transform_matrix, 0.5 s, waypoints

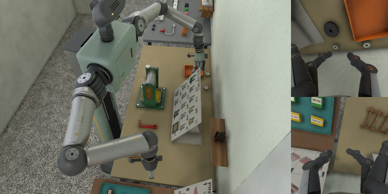R 391 -369 198, 0 0 -100, -46 89 0, 36, tips 0 -28 145, 23 102 129, 0 26 147, -23 102 129. L 475 468 120, 28 -26 -93, 21 96 -20, 39, tips 0 30 145, 23 -103 129, 0 -27 147, -23 -101 131. Base. Camera 559 -731 1277, -26 57 -78, 93 36 -5
right matrix: -0.887 -0.461 0.001 0.391 -0.461 0.887 -0.003 -0.369 0.001 -0.003 -1.000 0.198; gripper: 0.036; thumb: 0.000 -0.028 0.145; index: 0.023 0.102 0.129; middle: 0.000 0.026 0.147; ring: -0.023 0.102 0.129
left matrix: -0.936 0.213 0.279 0.475 0.141 0.956 -0.256 0.468 -0.321 -0.200 -0.926 0.120; gripper: 0.039; thumb: 0.000 0.030 0.145; index: 0.023 -0.103 0.129; middle: 0.000 -0.027 0.147; ring: -0.023 -0.101 0.131
base: 0.000 0.000 0.000

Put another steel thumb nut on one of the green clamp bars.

right matrix: -0.887 -0.461 0.000 0.391 -0.461 0.887 -0.003 -0.369 0.001 -0.003 -1.000 0.198; thumb: 0.000 -0.028 0.144; middle: 0.000 0.026 0.146; ring: -0.023 0.102 0.130
left matrix: -0.738 0.617 0.273 0.523 0.578 0.787 -0.217 0.423 -0.349 -0.003 -0.937 0.058; middle: 0.000 -0.028 0.147; ring: -0.023 -0.104 0.128
